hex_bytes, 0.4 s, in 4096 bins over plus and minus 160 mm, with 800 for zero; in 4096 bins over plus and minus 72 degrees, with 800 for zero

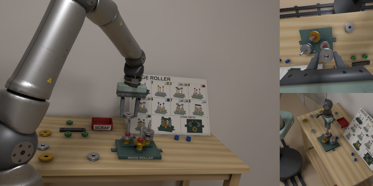R -7 323 910, -1 100 0, -98 -1 -19, 45. Base. Camera 1319, 3 25 97, 99 -12 0

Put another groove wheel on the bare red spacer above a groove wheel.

8007BB813800800800B0D800800800
